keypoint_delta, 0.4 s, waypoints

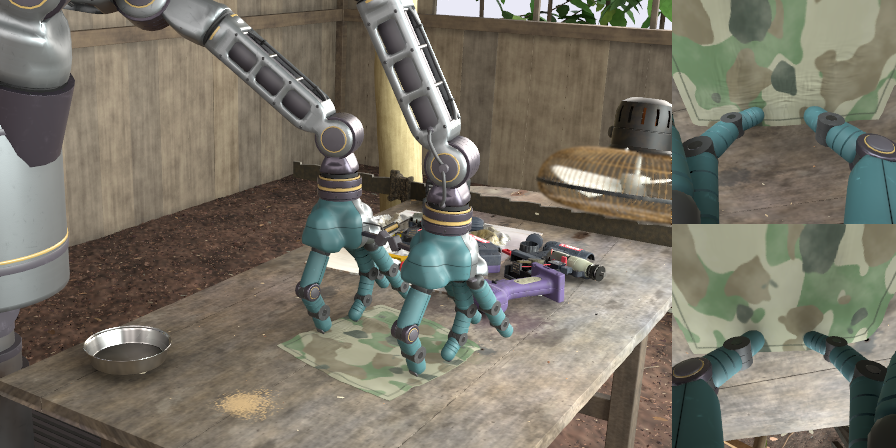R 187 689 1494, -3 100 3, 72 0 69, 55, tips 0 -43 232, 37 161 210, 0 41 234, -37 161 210. L 23 689 1670, 2 100 -3, -72 0 -70, 56, tips 0 43 232, 37 -158 212, 0 -41 235, -37 -164 207. Camera 718, 1 29 96, 100 -2 0

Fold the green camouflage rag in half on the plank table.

R499503500499501498506501504t500500500i500505495m500500500r500505495 L499504500498500498505500504t500500500i500495495m500500500r500500500
